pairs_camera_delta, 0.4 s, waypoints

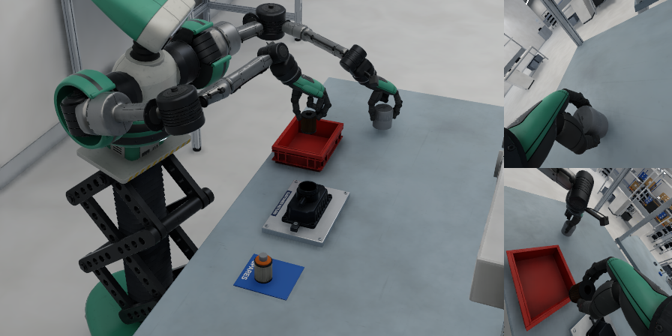R 154 -144 1999, 1 84 54, 98 -12 17, 35, tips 15 21 124, 24 70 125, 6 72 125, -10 42 56, -22 41 51. L 394 -159 2220, 1 83 56, -95 18 -24, 50, tips 14 -15 124, 24 -79 125, 6 -80 126, -10 -43 56, -22 -41 51. Base. Camera 1151, -2 -84 -55

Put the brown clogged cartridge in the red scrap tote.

R: position x=+5 y=-17 z=+81 rotation rx=+0.3 ry=-5.7 rz=-3.9 grip=-15 thumb thumb_x=+1 thumb_y=+14 thumb_z=-3 index index_x=-1 index_y=-6 index_z=-1 middle middle_x=+0 middle_y=-7 middle_z=-3 ring ring_x=+0 ring_y=+0 ring_z=+0 little little_x=+0 little_y=+0 little_z=+1 | L: position x=+0 y=+0 z=+1 rotation rx=+0.0 ry=-0.4 rz=-0.4 grip=-14 thumb thumb_x=+6 thumb_y=-47 thumb_z=-17 index index_x=-3 index_y=+25 index_z=-6 middle middle_x=+0 middle_y=+22 middle_z=-6 ring ring_x=+0 ring_y=+1 ring_z=+0 little little_x=+0 little_y=+0 little_z=+0 | base forward=+0 left=+0 turn_left=+0.0
